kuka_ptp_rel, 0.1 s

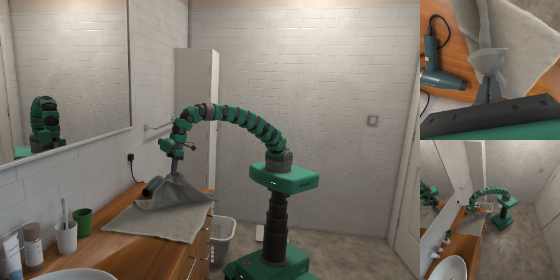R joints -7 20 6 7 -6 28 6, 762 -28 365, 14 0 -99, 17 98 2, 4. Torso joints 276. Camera 1345 1153 799, -55 -81 -20, -83 55 3

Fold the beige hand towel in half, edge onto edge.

PTP_REL {A1 0.20, A2 0.04, A3 0.57, A4 -0.40, A5 -0.31, A6 0.43, A7 2.23}
GRIP(0.1)
